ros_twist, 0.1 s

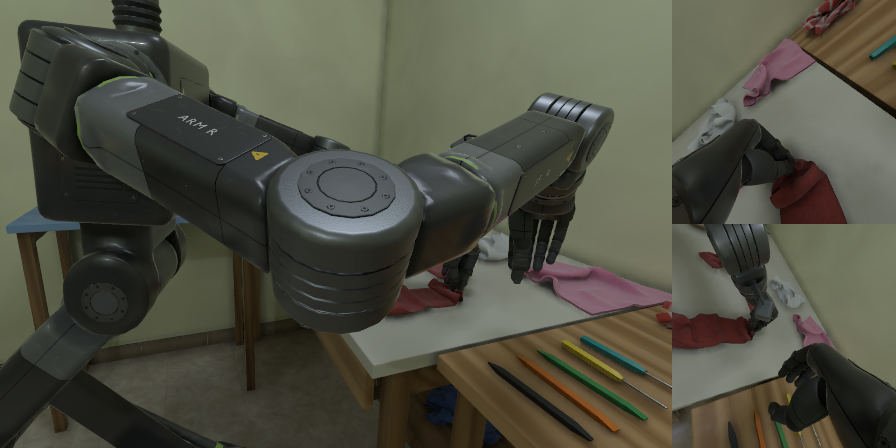R 570 -181 942, 0 0 -100, 53 85 0, 37, tips 15 21 124, 21 73 125, 4 73 125, -12 73 122, -28 75 109. L 580 20 822, -2 -1 -100, -96 -27 2, 0, tips 14 -43 125, 22 -53 126, 1 -50 126, -12 -46 122, -28 -49 109. Base. Camera 236 -663 1139, 13 96 -26, 99 -12 4

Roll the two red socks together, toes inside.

right_twist: {linear: {x: 0.000, y: 0.000, z: 0.000}, angular: {x: 0.00, y: 0.00, z: 0.00}}
right_gripper: {position: 0.037}
right_thumb: {thumb_x: 0.000, thumb_y: 0.000, thumb_z: 0.000}
right_index: {index_x: 0.000, index_y: 0.000, index_z: 0.000}
right_middle: {middle_x: 0.000, middle_y: 0.000, middle_z: 0.000}
right_ring: {ring_x: 0.000, ring_y: 0.000, ring_z: 0.000}
right_little: {little_x: 0.000, little_y: 0.000, little_z: 0.000}
left_twist: {linear: {x: -0.008, y: 0.001, z: 0.050}, angular: {x: 0.03, y: -0.09, z: 0.00}}
left_gripper: {position: 0.000}
left_thumb: {thumb_x: 0.000, thumb_y: 0.000, thumb_z: 0.000}
left_index: {index_x: 0.000, index_y: 0.000, index_z: 0.000}
left_middle: {middle_x: 0.000, middle_y: 0.000, middle_z: 0.000}
left_ring: {ring_x: 0.000, ring_y: 0.000, ring_z: 0.000}
left_little: {little_x: 0.000, little_y: 0.000, little_z: 0.000}
cmd_vel: {linear: {x: 0.000, y: 0.000}, angular: {z: 0.00}}
